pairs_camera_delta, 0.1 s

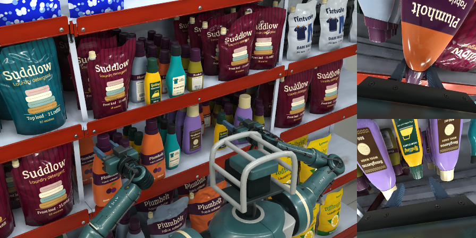R 219 8 1941, -53 -41 74, -85 25 -47, 64. L -248 94 1596, -65 -41 64, -76 31 -57, 49. Base. Camera 2121, 0 -88 -47

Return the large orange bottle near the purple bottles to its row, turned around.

R: position x=-2 y=-2 z=+3 | L: position x=-4 y=-4 z=+6 rotation rx=+0.1 ry=-0.1 rz=+0.2 grip=-9 | base forward=+0 left=+0 turn_left=+0.0
